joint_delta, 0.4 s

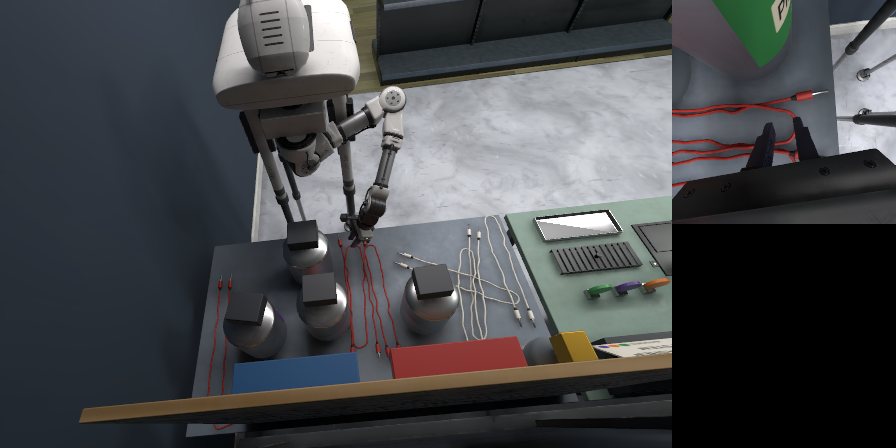R joints -116 106 119 141 -104 -50 73, 419 144 810, 6 -40 -91, -99 -15 0, 26. Torso joints 640. Base. Camera 1035 128 1910, -54 -3 -84, 8 99 -9

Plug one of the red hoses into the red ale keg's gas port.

R509523322498397429392508 B500500500
